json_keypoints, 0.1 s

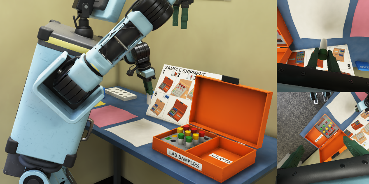R 429 -45 534, 0 0 -100, 0 100 0, 110. L 378 249 186, 24 9 -97, -28 96 2, 24. Base. Camera 93 -1263 636, 15 95 -28, 99 -15 2
{"right": {"points": [429.4, -45.0, 654.1, 429.4, -109.9, 534.0, 429.5, 20.1, 534.2]}, "left": {"points": [348.9, 238.7, 302.3, 372.0, 270.1, 186.8, 384.4, 228.4, 186.1]}, "base": [0.0, 0.0, 0.000]}

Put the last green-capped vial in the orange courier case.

{"right": {"points": [429.5, -45.2, 653.7, 429.5, -110.0, 533.6, 429.6, 20.0, 533.8]}, "left": {"points": [364.5, 195.8, 300.1, 393.3, 217.6, 184.5, 398.3, 184.5, 184.4]}, "base": [0.0, 0.1, 0.000]}
